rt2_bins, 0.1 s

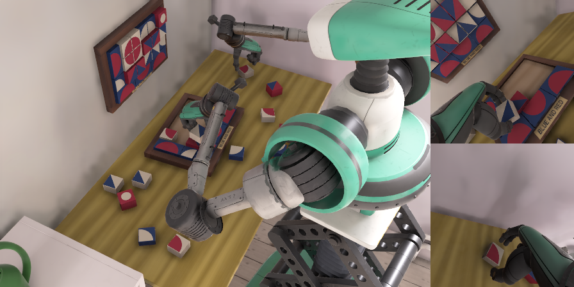R 577 -367 52, 0 0 -100, -28 -96 0, 57, tips 15 11 125, 24 83 126, 7 83 126, -10 40 66, -22 39 59. L 472 29 85, -1 -1 -100, -100 4 1, 38, tips 15 -18 124, 24 -72 125, 6 -72 125, -10 -43 56, -22 -41 51. Base. Camera -163 788 1045, 42 -56 -72, -79 -61 1

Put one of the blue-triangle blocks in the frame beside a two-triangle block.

0 128 127 128 129 128 127 106 128 128 128 128 128 128 128 127 128 128 128 128 128 128 128 139 114 127 128 127 144 193 128 128 128 128 128 128 128 128 128 128 128 128 128 128 128 128 128 128
